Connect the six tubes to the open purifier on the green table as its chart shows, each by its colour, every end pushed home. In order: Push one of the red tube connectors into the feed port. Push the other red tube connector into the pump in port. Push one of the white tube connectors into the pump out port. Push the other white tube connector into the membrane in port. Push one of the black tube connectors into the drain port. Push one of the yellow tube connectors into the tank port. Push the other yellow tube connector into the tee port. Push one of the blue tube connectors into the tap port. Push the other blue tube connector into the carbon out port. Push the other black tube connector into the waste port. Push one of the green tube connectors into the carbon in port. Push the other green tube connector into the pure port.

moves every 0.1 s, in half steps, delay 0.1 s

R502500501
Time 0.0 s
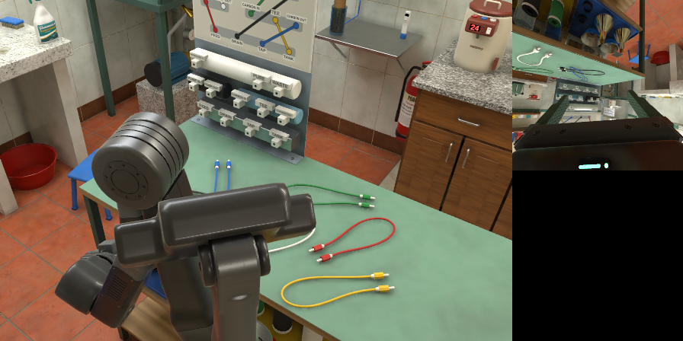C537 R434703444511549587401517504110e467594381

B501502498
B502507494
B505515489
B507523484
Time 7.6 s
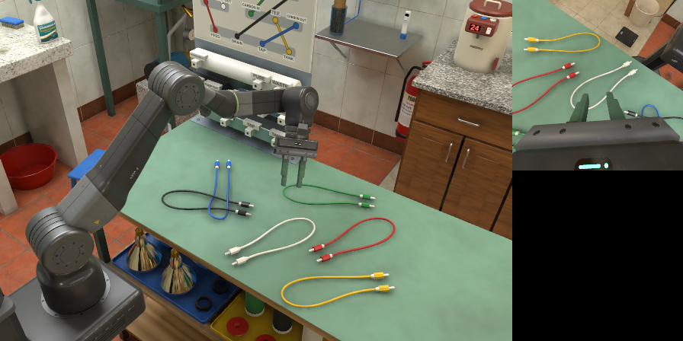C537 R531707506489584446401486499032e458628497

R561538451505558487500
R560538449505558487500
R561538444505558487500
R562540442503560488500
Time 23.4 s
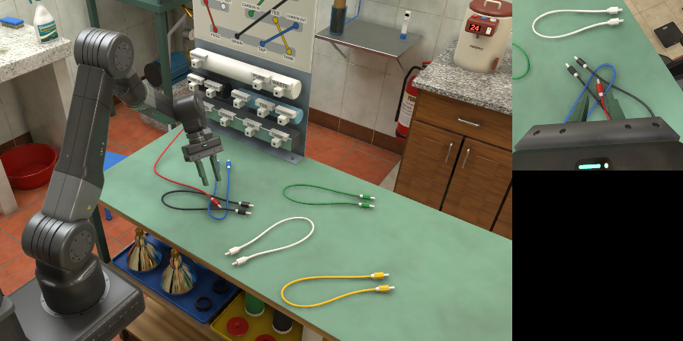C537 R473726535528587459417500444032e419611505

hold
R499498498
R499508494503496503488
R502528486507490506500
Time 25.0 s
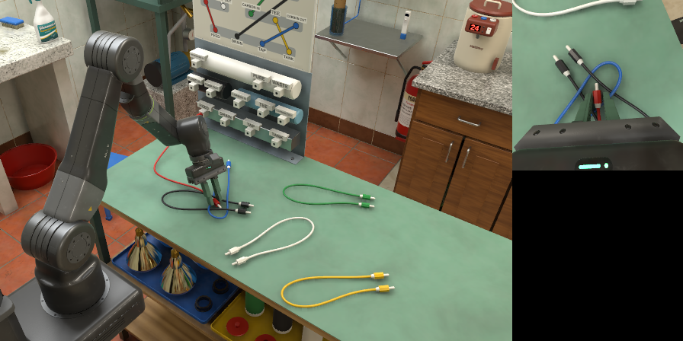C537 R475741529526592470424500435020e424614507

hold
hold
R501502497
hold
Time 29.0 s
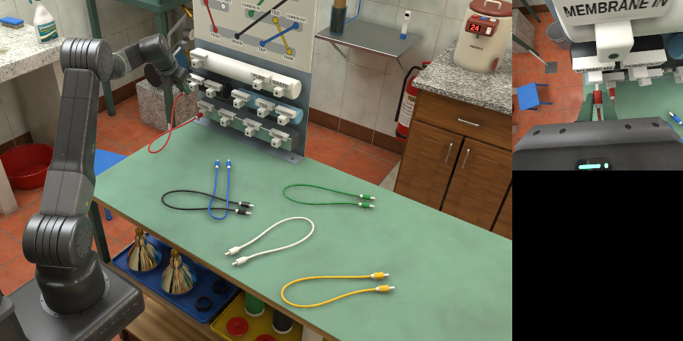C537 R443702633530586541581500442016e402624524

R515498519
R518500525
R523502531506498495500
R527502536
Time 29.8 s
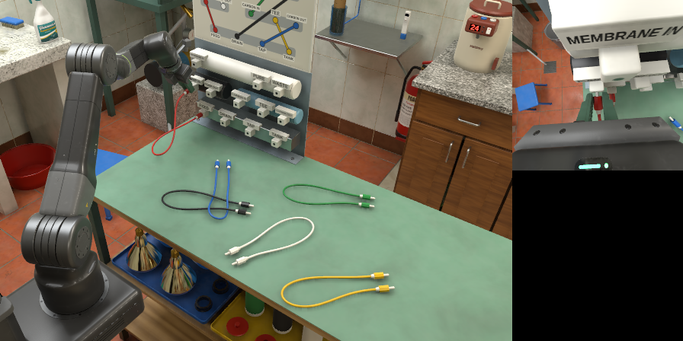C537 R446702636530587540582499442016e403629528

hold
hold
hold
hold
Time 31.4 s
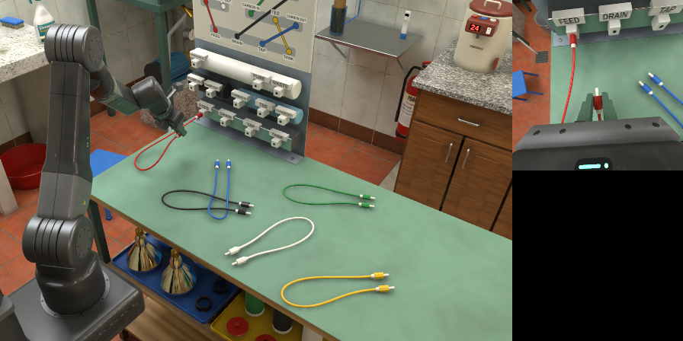C537 R443724593529586541581500442016e403610508

R508548488
R507542501
R508540507
R509538511
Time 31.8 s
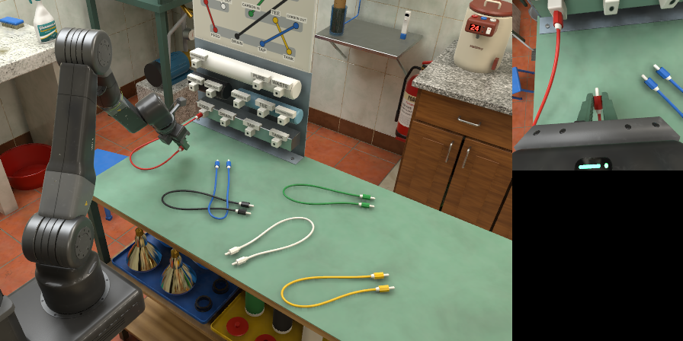C537 R445735592529587540581500442016e406615514

R509536511
R508534507500500500516
R503520503
hold
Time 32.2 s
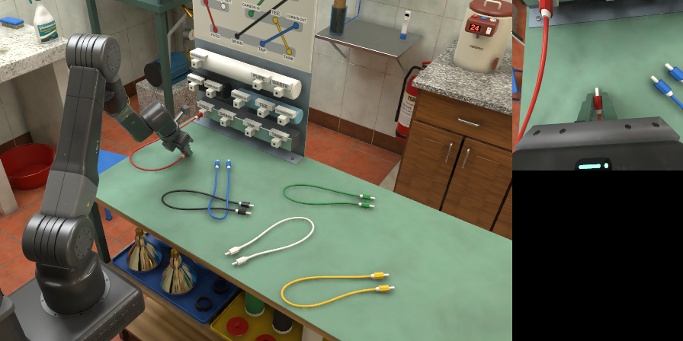C537 R446742594529587540581499442016e408619518

R502500499
R500494496
R491480484
R481464473
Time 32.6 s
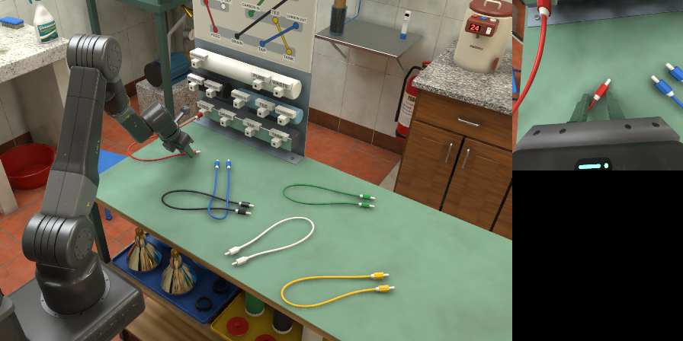C537 R446740593529587540581500442032e408618517

R480462470
R483468472
R491482484
hold
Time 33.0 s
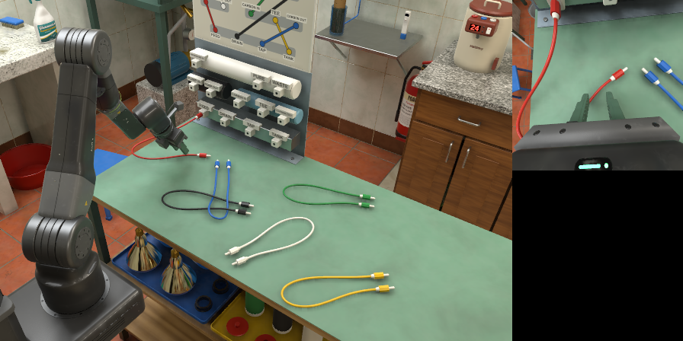C537 R442734588529587540581500442032e405612511

hold
hold
R504468498502520499500
R508438499504542498500
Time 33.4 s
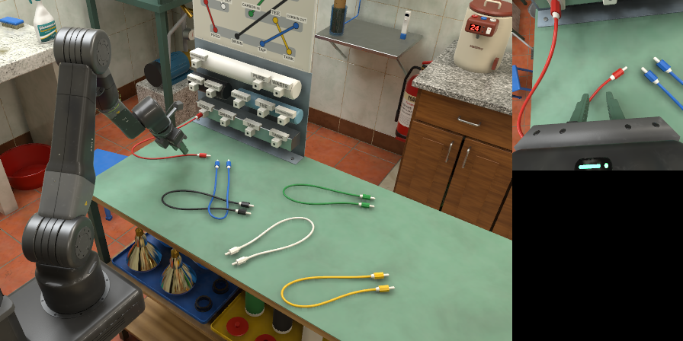C537 R442734588530587539580499440032e405612511

R512426497504554498500
R518430501501556497500
R527442507501556497500
R534462513501558497500
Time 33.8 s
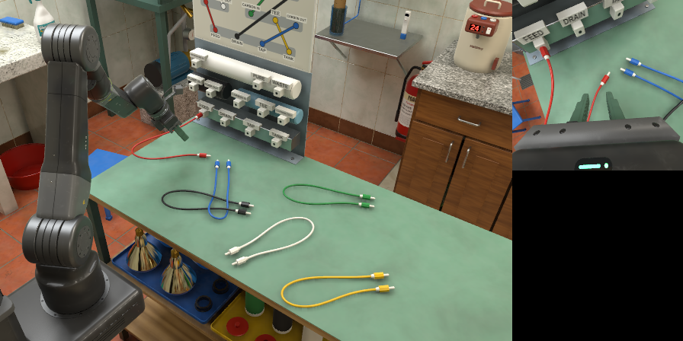C537 R446718589545585526550500414032e401609507

R534502513501558497500
R530538508500556496500
R521552502500550496500
R510550498501540497500
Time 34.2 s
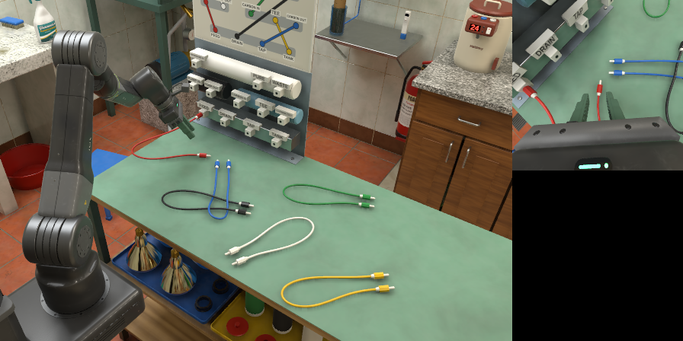C537 R453721592554584505509500400032e401616516

R505530496499522498500
hold
hold
R499498498502500499500
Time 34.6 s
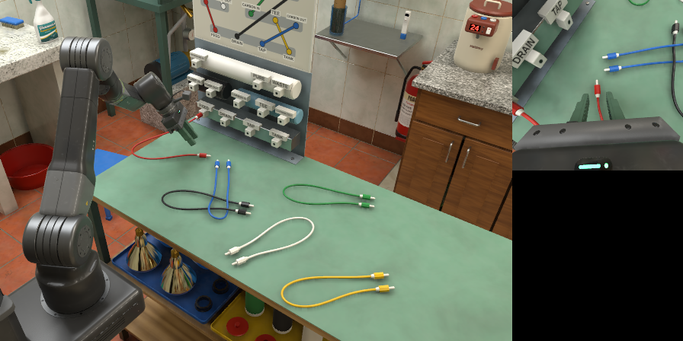C537 R453727591555584497495500400032e402623523

hold
R505510498501500502500
R514530498501502506500
R520542500501504508500
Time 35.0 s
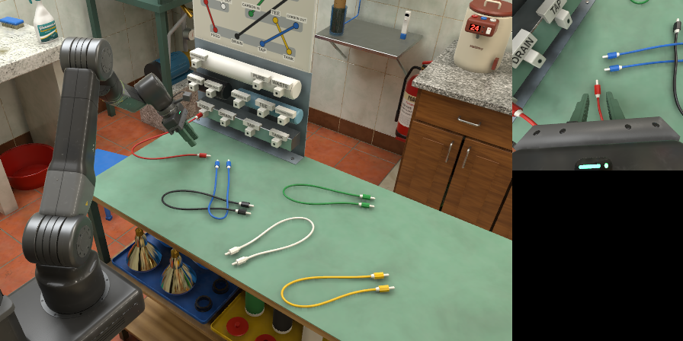C537 R454729591554584497494500400032e402623523

R520542500501502508500
R516536497501502506500
R512528497
R510522498
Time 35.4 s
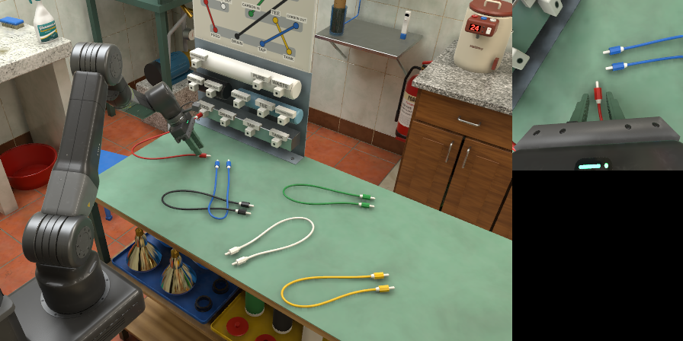C537 R458738592549587496492500400032e406628527

R509522496
R507516497
hold
R501500497
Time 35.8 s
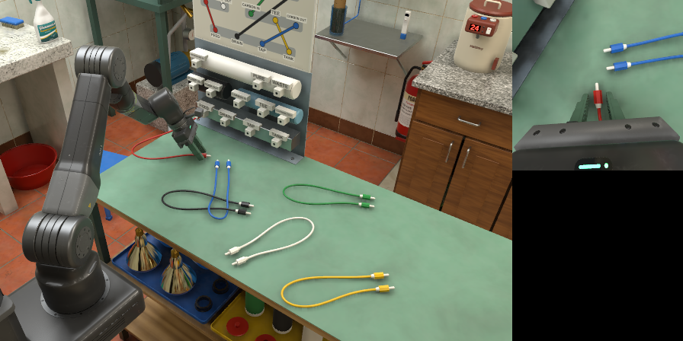C537 R460742592549587496492500400032e407631529

R501498497500500500468
hold
hold
hold
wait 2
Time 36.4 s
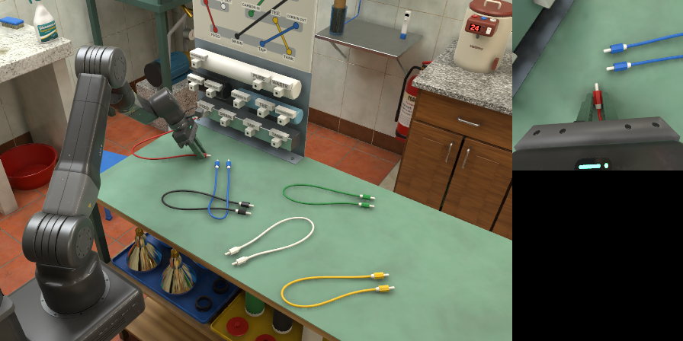C537 R460742592549587496492500400016e408631529

hold
hold
R488472499
R477444502500496500500
R470426507500488500500
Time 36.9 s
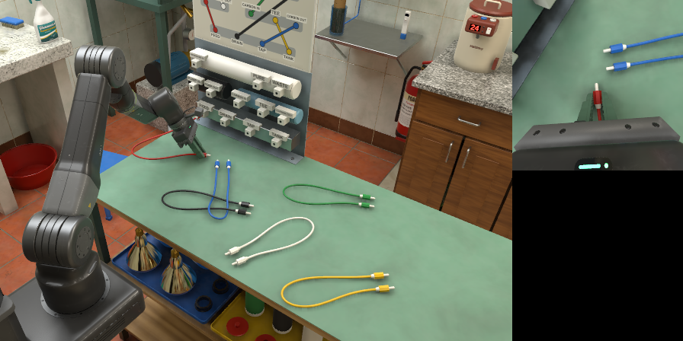C537 R459740592549587496492500400015e407629528

R468420512500478500500
R468414521500464500500
R467412528500452500500
R466414533500446500500
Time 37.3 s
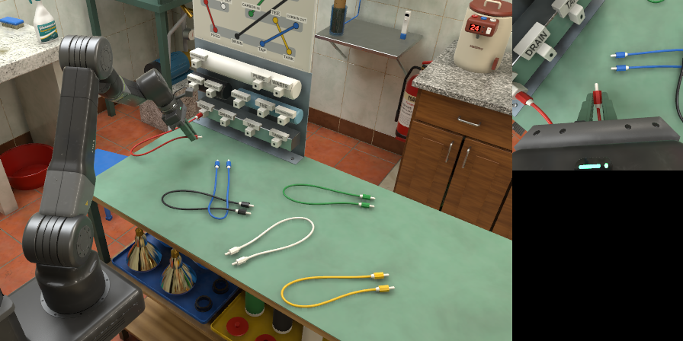C537 R451720596549587507514500401015e401617517

R466418533500444500500
R464426536500444500500
R457436541502444499500
R450456551502446499500
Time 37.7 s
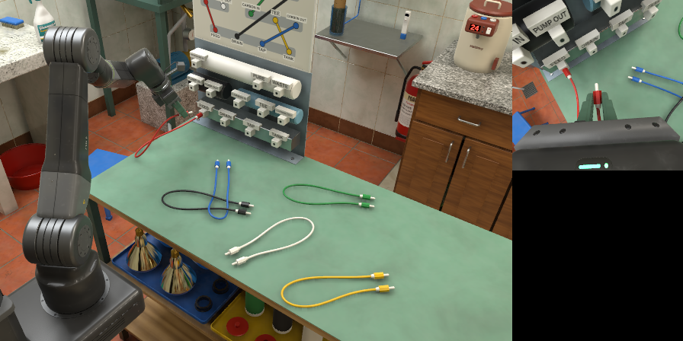C537 R443703604542587527554500416015e398610509

R452476563501448502500
R476498574501460502500
R506508576500476500500
R524510564500488500500
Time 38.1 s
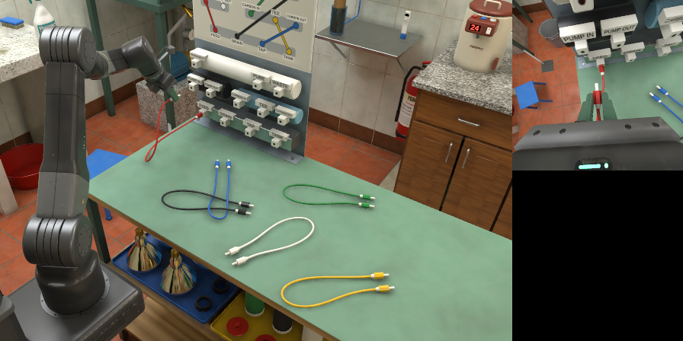C537 R436700619530587540579500439015e398615515

R528508547
R517502523
hold
hold
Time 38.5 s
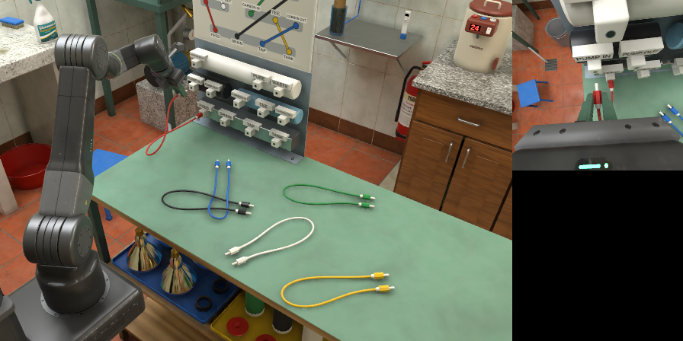C537 R440702628529587541581500441015e400620520

hold
R507498506
R513498514500498500500
R515498515
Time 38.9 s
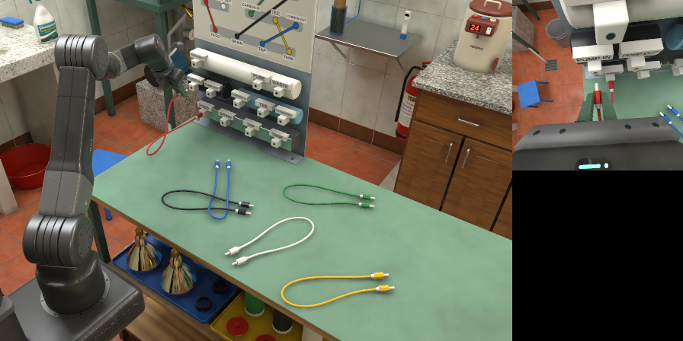C537 R440702629529587541581500441015e401621521

R512496512
R509496509
R508498507
R509498509
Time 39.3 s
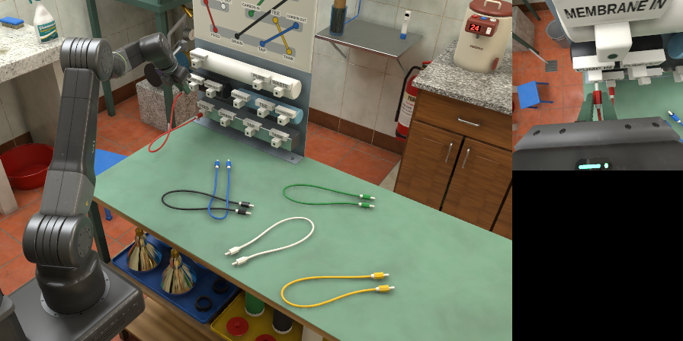C537 R443702632529587541582500442015e402623524

R509498509
R512498512
R514500516504500498500
R514500516
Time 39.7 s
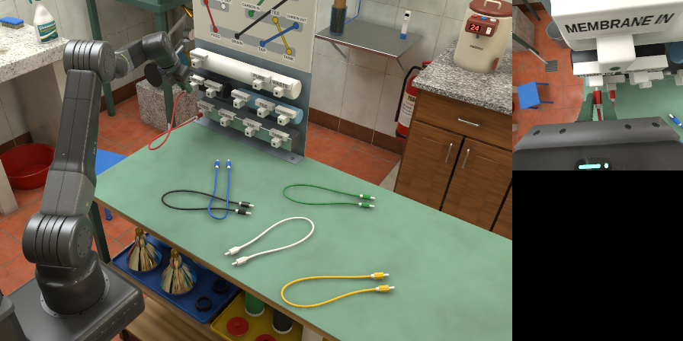C537 R444702635528587540582500442015e403626526

R516502517503500497500
R513502514
hold
hold
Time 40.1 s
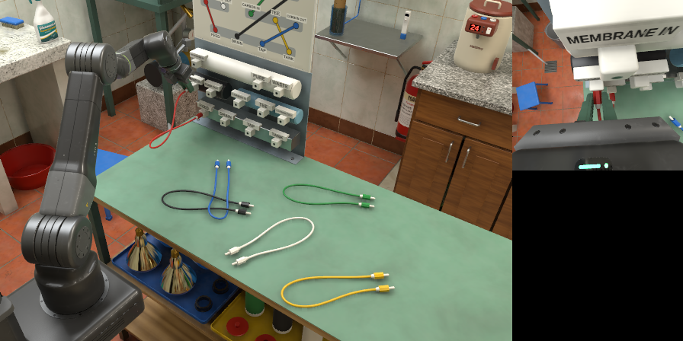C537 R445702636529587540582499442015e403628527

R506500504504500498500
R500498496504500498517
R499498494502500499500
R500498496
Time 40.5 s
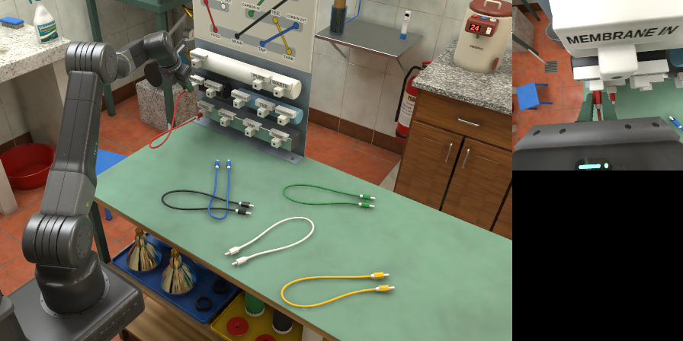C537 R445702636529587541582500442015e403627526

hold
hold
hold
R498492495
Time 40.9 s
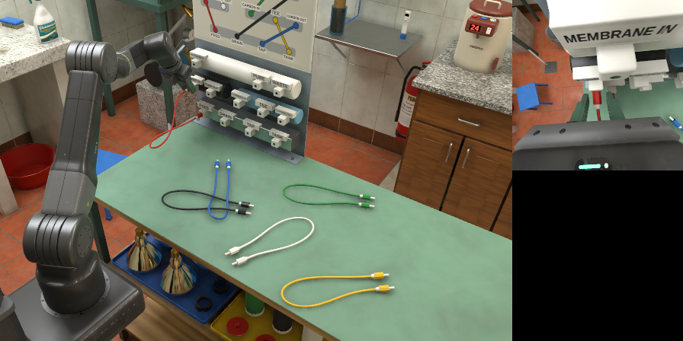C537 R445702636529587541582500442032e403627526

R490474478500502500500
R484456459500506500500
R494452433500520500500
R512464414500536500500
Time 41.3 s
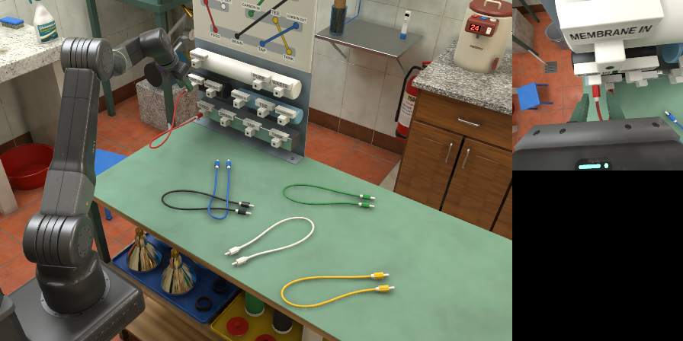C537 R443697631530586540580500440032e402622522

R530484405500548500500
R542502402500556500500
R545514401500558500500
R545518399500560500500
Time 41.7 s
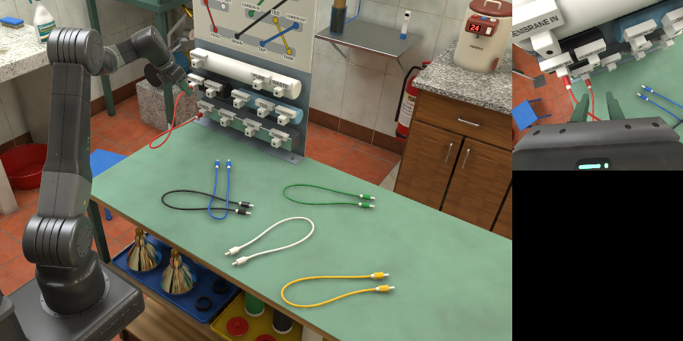C537 R450693609543586526551500414032e401611510

R543522400500560500500
R543522400500560500500
R543524400500560500500
R541522401499560498500
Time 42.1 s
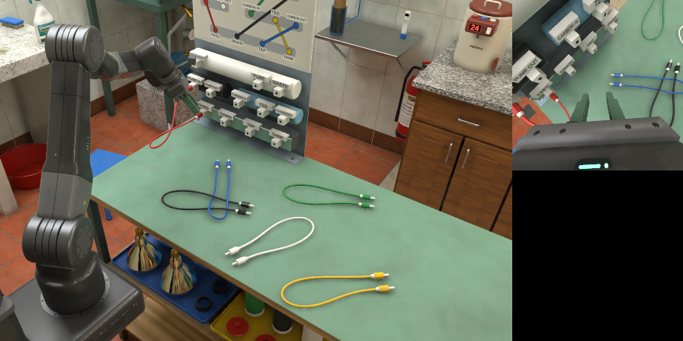C537 R458698590550586508514501401032e403609506

R540522399497558499500
R538522400498558501500
R539524401500560500500
R537524402500560500500
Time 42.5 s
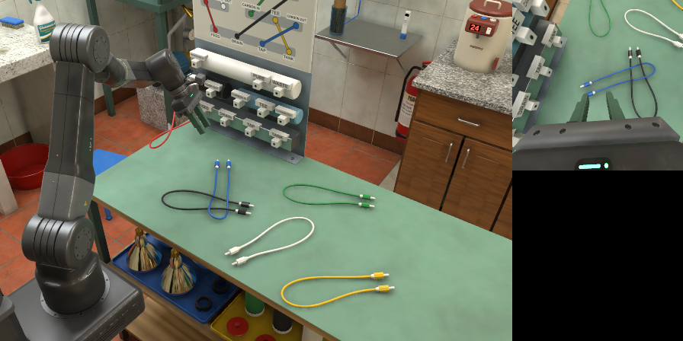C537 R468704566547586482464500407032e409607503

R535524401500558500500
R535522401500558500500
R533522402498558501500
R534522404498558501500
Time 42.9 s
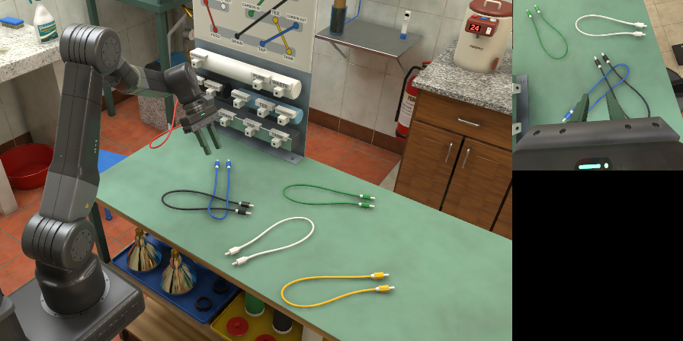C537 R475708547537586466431501428032e414607501

R532522405497560499500
R533522406499560498500
R533522406500558500500
R531522407500558500500
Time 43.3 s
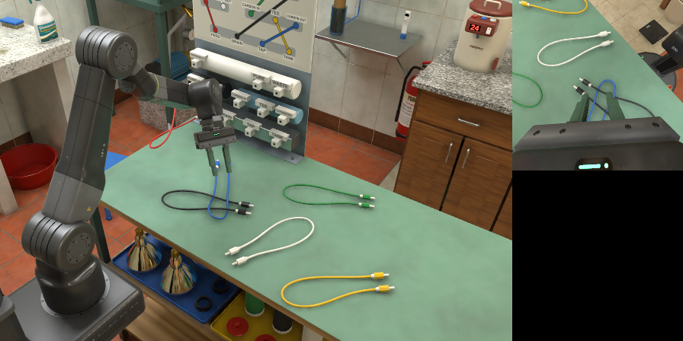C537 R482714526518586452406500466032e424608499

R529522408500558500500
R532522409500558500500
R532522411498558501500
R531524412498558501500
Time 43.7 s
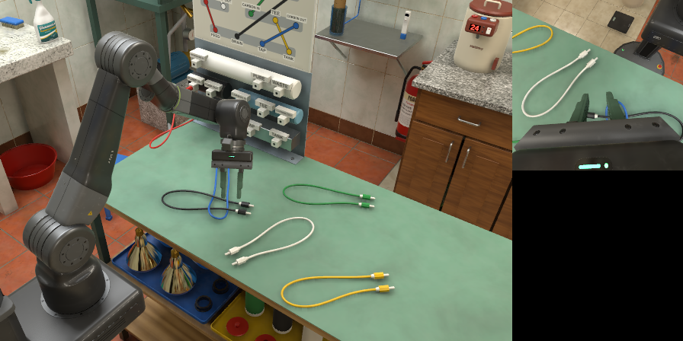C537 R490720503492586450401500516032e439611492

R531522412500558500500
R530520414500556500500
R527520424500550500500
R522516437499542498500
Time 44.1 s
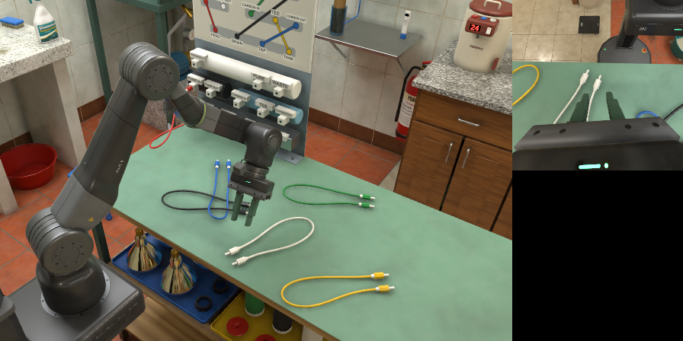C537 R496724487473586457415499553032e448613485

R515510456497530499500
R510506474500518500500
R503502488500508500500
hold
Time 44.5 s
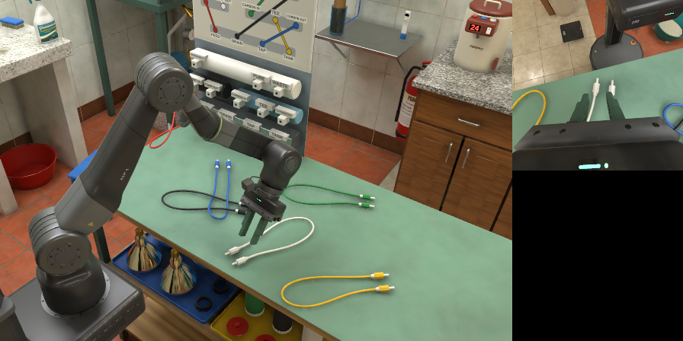C537 R501727476463586465431499572032e456615479

hold
hold
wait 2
R496500502
hold
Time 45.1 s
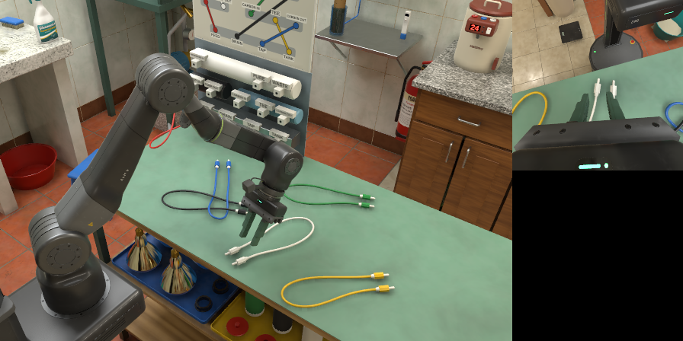C537 R501727476462586465431500572032e456615479

hold
R497498499
hold
R494508496503500497500
R488528488507502492500
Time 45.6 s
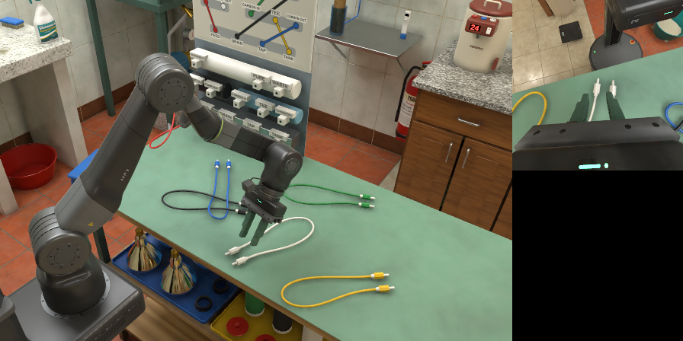C537 R500728476463586465431500572032e456615479

R484540483510502489500
R484540483510502489500
R486534489508502490500
R490528492
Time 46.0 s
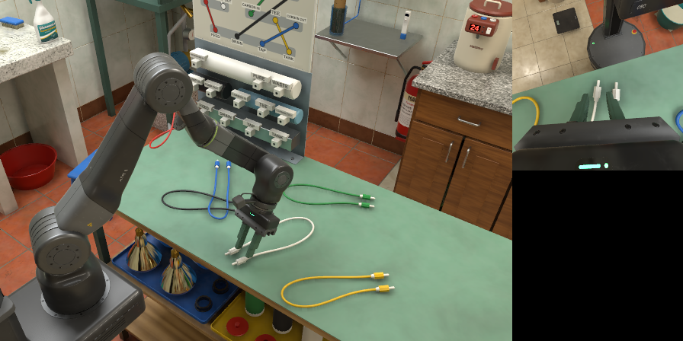C537 R497736473469591471432500573032e455614477

R490524493
R492522493
R493516494
hold
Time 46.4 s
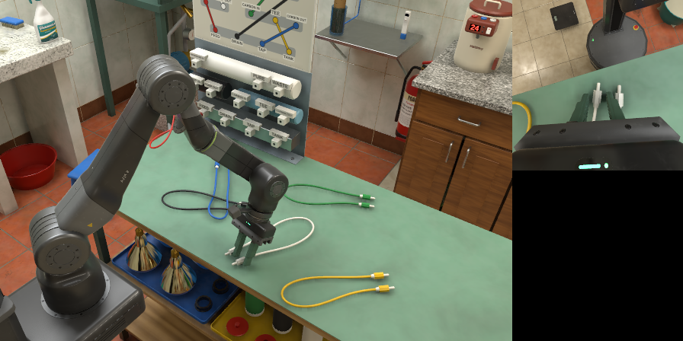C537 R496742471470591472432500574032e457615477

hold
R497498499502500499468
hold
hold
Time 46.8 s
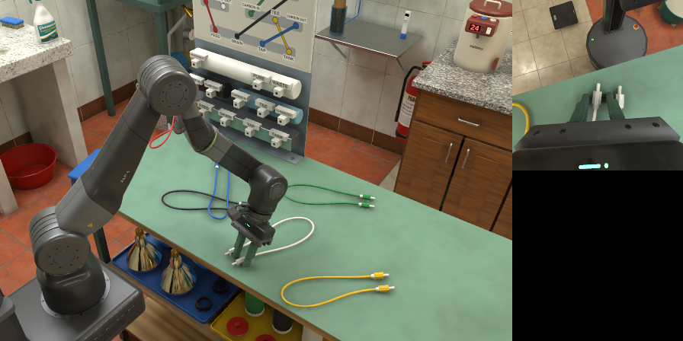C537 R496742471470592473432500574032e457616477

hold
hold
hold
hold
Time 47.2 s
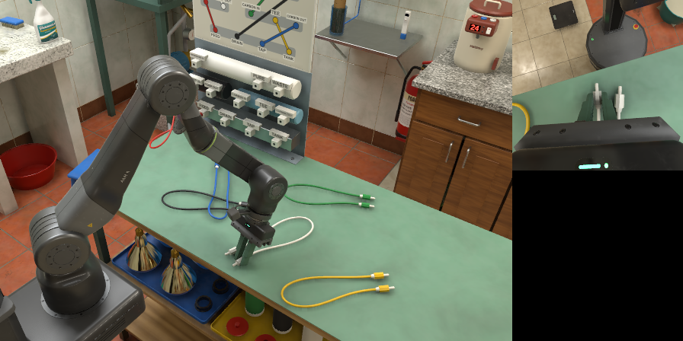C537 R496742471470592473432500574015e457616477

hold
R506472508
R514444518500498500500
R519426522500490500500
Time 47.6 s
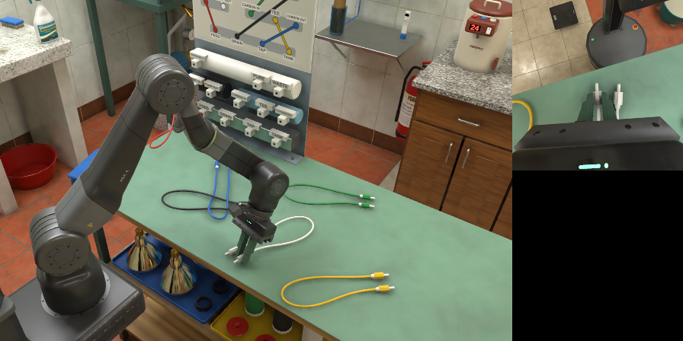C537 R498736473471592473432500573015e455613476

R519418527498482501500
R520404535498470501500
R521394541498456501500
R520390544498448501500
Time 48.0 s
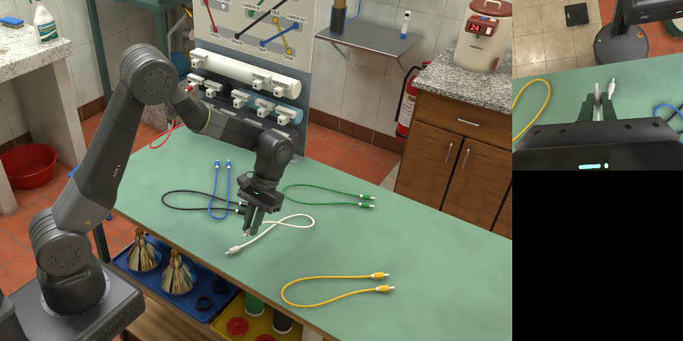C537 R503716481477591466417500555015e446608476

R518390545498446501500
R520390544498446501500
R520390546498446501500
R521390547498446501500
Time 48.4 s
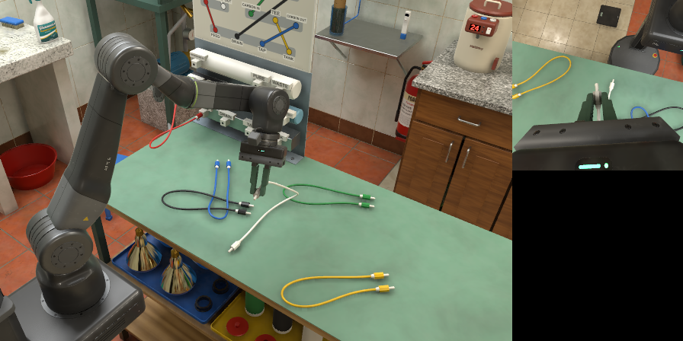C537 R507692491493591458402500517015e436603477

R521388547497446499500
R520390546497446499500
R521390547500446500500
R522390549500446500500
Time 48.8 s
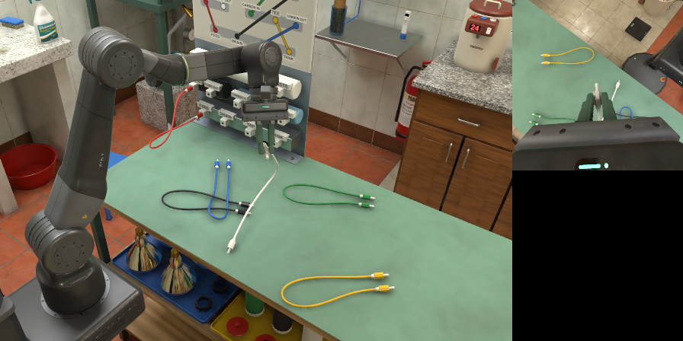C537 R512667502510590458403500476015e430601477

R520392550497446499500
R511398554497444499500
R501408556499444498500
R487422559499444498500
